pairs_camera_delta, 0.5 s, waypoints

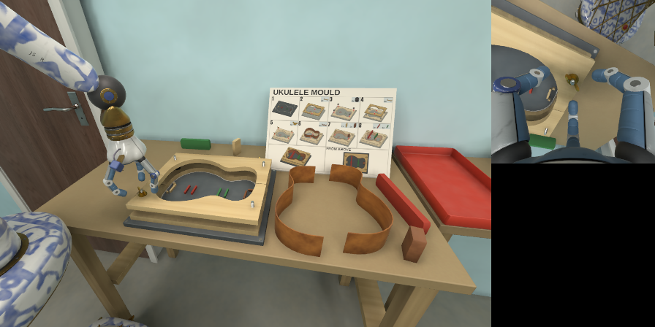R -293 62 633, 5 86 51, -95 -12 28, 70, tips 0 -48 147, 35 20 143, -35 20 143. Base. Camera 463, -4 -86 -51

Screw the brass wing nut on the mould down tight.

position x=+1 y=+10 z=+11 rotation rx=-0.4 ry=-5.1 rz=-2.9 grip=-29 thumb thumb_x=+0 thumb_y=+21 thumb_z=-14 index index_x=-12 index_y=-7 index_z=-10 middle middle_x=+11 middle_y=-6 middle_z=-10
